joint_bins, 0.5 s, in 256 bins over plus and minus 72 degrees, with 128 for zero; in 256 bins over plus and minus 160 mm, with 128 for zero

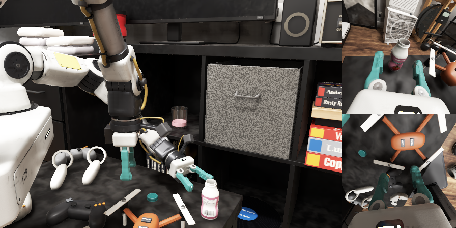R joints -9 30 31 124 -28 33 -104, 328 29 185, 0 0 -100, -26 -97 0, 48. L joints 50 96 44 81 41 43 35, 528 107 79, 40 -89 -23, -91 -42 4, 64. Torso joints 295. Camera 282 -530 462, 24 93 -27, 97 -25 1

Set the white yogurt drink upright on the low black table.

128 128 128 128 128 128 128 170 143 112 134 151 135 114 126 225 128
